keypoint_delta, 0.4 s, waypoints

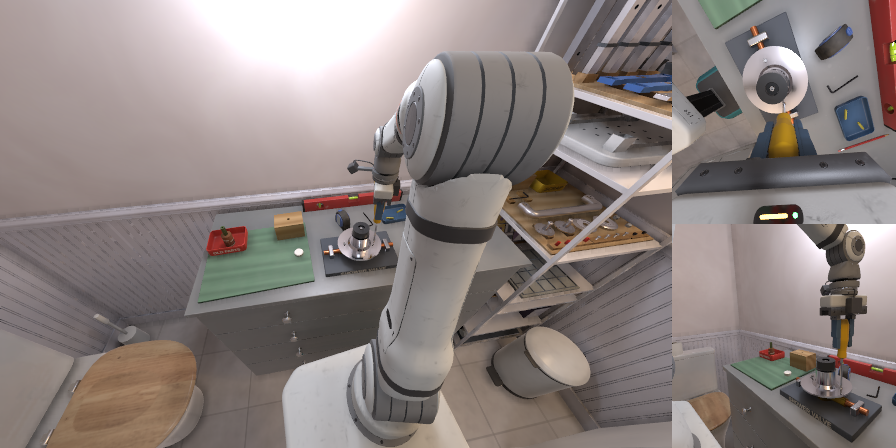R 131 467 522, 1 100 0, 14 0 99, 27. Base. Camera 664, 0 70 71, 100 0 0

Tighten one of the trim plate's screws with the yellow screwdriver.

R501504499505500527493500474 B500500500
